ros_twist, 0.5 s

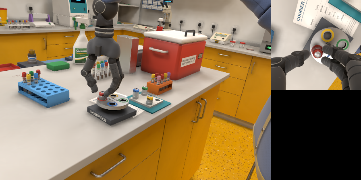R 672 26 94, -1 0 -100, -99 -16 1, 28, tips 0 -26 176, 15 25 178, -15 24 178. Base. Camera 298 658 380, 34 -87 -36, -91 -40 10

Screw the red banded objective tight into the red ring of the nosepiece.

twist: {linear: {x: -0.004, y: 0.005, z: 0.001}, angular: {x: 0.01, y: 0.00, z: 1.91}}
gripper: {position: 0.028}
thumb: {thumb_x: 0.000, thumb_y: 0.000, thumb_z: 0.000}
index: {index_x: 0.000, index_y: 0.000, index_z: 0.000}
middle: {middle_x: 0.000, middle_y: 0.000, middle_z: 0.000}
cmd_vel: {linear: {x: 0.000, y: 0.000}, angular: {z: 0.000}}
